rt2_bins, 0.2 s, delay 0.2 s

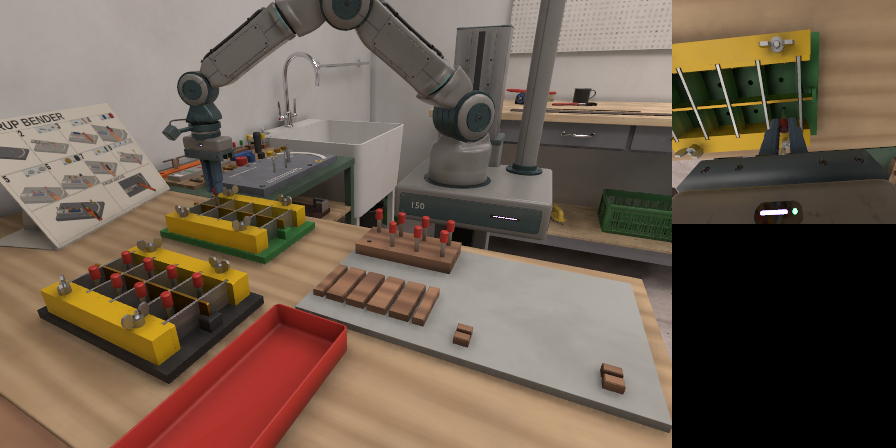R 406 -496 94, 0 0 -100, -1 -100 0, 12. Base. Camera 1043 167 371, -81 -43 -40, -46 89 -3

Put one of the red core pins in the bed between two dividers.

0 128 128 125 128 128 128 255 128 128 128
